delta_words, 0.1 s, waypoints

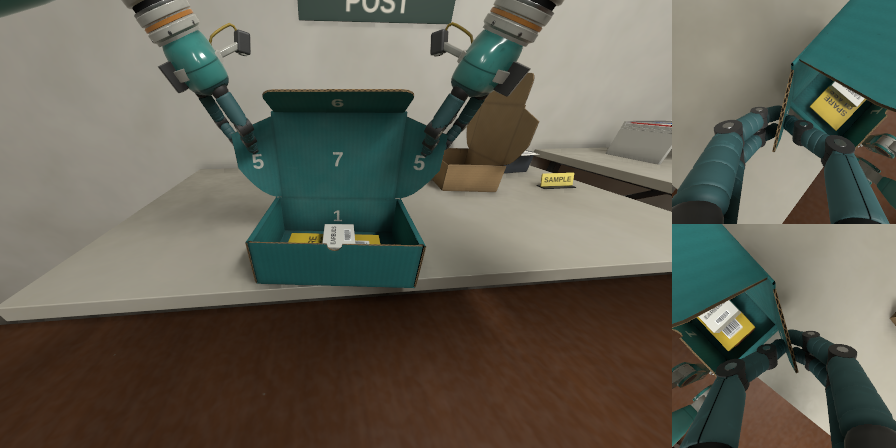R 155 74 382, -27 90 34, 67 -8 73, 0, tips 0 -4 145, 12 9 146, -12 13 147. L -147 73 395, 29 90 32, 62 8 -78, 0, tips 0 7 144, 12 -7 146, -12 -10 147. Base. Head 0 30. Camera 1059, 0 50 87, 100 0 0

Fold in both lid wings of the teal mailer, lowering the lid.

R left 16 down 1 near 13 tipaway 6 cw 20 tipleft 4t500509496i500494497m500488495 L right 16 down 1 near 14 tipaway 5 ccw 20 tipright 5 open 1t500491496i500507497m500512495 B500500500 E496499
